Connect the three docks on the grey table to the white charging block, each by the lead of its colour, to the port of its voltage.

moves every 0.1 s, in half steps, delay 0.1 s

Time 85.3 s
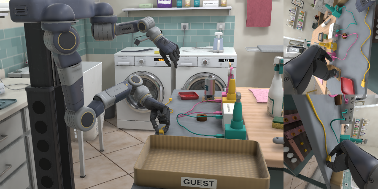C515 R516623567498570428600500497003t515535624i515562625m506544568r491540560l479540554e439602548 L536574656534591525441500581015t515475624i515431626m506457574r490459566l479461559e451536720

R516468496500488500500
R526448495500480500500m500500497l500501498
R530440495502474498500
R528442495502468498500m500501498r499501499
R526448495500464500500
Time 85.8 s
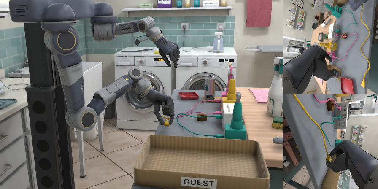C515 R523613567508570429599500512003t515535624i515562625m506544564r491541557l479541552e440602548 L536574656534591525441500581015t515475624i515431626m506457574r490459566l479461559e451536720

R526452497500464500500r499502499l500501499
R528452499500466500500
R530454501500466500500
R530456503500464500500
R532458503500464498500
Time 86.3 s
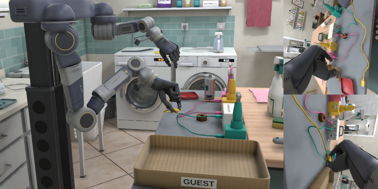C515 R532600567531570436590501544004t515535624i515562625m506545563r490543556l478542551e441602547 L536574656534591525441500581015t515475624i515431626m506457574r490459566l479461559e451536720

R535460504500464498500e519494510
R537462508500464500500
R539466512500466500500
R541474512500466500500
R544484516502464500500
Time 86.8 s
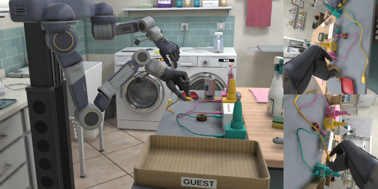C515 R543589570551570449570501571004t515535624i515562625m506545563r490543556l478542551e448600549 L536574656534591525441500581015t515475624i515431626m506457574r490459566l479461559e451536720

R546494517502464500500
R544504518500464500500
R540516518500464498500
R536530514502466498500
R529540511502466500500
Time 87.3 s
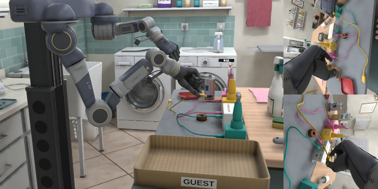C515 R556589576564570469543501590004t515535624i515562625m506545563r490543556l478542551e457597549 L536574656534591525441500581015t515475624i515431626m506457574r490459566l479461559e451536720

R523546508500466500500
R519550504500468500500
R512544501500474500500
R506534497502482500500
R502522498
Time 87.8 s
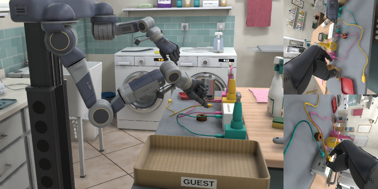C515 R564602579570570489515500599004t515535624i515562625m506545563r490543556l478542551e459597545 L536574656534591525441500581015t515475624i515431626m506457574r490459566l479461559e451536720

hold
R496500498500498498500
hold
R498498498500500500500
hold
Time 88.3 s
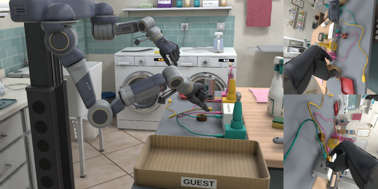C515 R564605579571570493510500599004t515535624i515562625m506545563r490543556l478542551e458597545 L536574656534591525441500581015t515475624i515431626m506457574r490459566l479461559e451536720

R500508500
R500520500498502502500
R506534497496502502500
R515544492494502503500
R521536490
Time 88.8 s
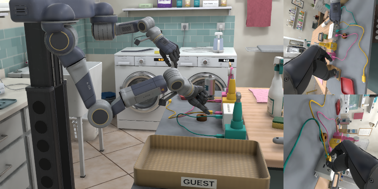C515 R565609578570571491511501599004t515535624i515562625m506545563r490543556l478542551e458597545 L536574656534591525441500581015t515475624i515431626m506457574r490459566l479461559e451536720

R523522490498502500500
R519510492
R516502494
R510500495
hold
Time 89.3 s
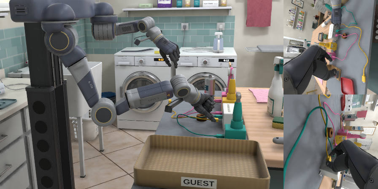C515 R571615576569571489512504599004t515535624i515562625m506545563r490543556l478542551e462595545 L536574656534591525441500581015t515475624i515431626m506457574r490459566l479461559e451536720

hold
R498498498504500498500
R500500498506502495500
R502500498
R506498497
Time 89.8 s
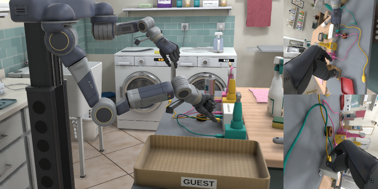C515 R572615576570570490513501599004t515535624i515562625m506545563r490543556l478542551e462595545 L536574656534591525441500581015t515475624i515431626m506457574r490459566l479461559e451536720

R508498495
R507498493
R509498491
R509498491
R507498491
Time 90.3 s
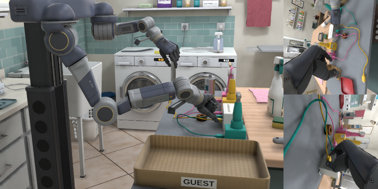C515 R574615576570570490513501599004t515535624i515562625m506545563r490543556l478542551e464594544 L536574656534591525441500581015t515475624i515431626m506457574r490459566l479461559e451536720

hold
hold
hold
R507498489
R513498487
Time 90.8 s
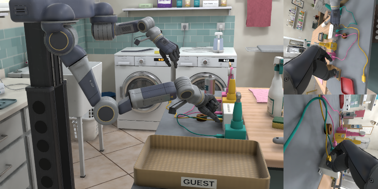C515 R575615575570570490513501599004t515535624i515563625m506545563r490543556l478542551e464594544 L536574656534591525441500581015t515475624i515431626m506457574r490459566l479461559e451536720

R516498482
R520498480
R524498475t502523490i505472488
R528498475t502524489
R528498475
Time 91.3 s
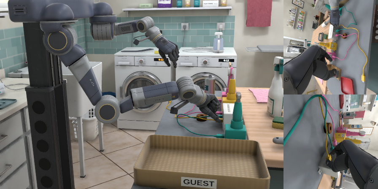C515 R576615575570571491511501599002t517538623i515565625m506545563r490543556l478542551e466593544 L535573656534591525441500581015t515475624i515431626m506457574r490459566l479461559e451536720

hold
hold
hold
R514498484
R507498489
R500498496
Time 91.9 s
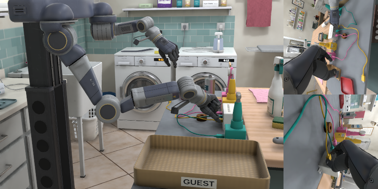C515 R576615574570571491511501599002t519539622i515566625m506545563r490543556l478542551e467593544 L535573656534591525441500581015t515475624i515431626m506457574r490459566l479461559e451536720

R494498499
R494498499
R496498498
hold
hold
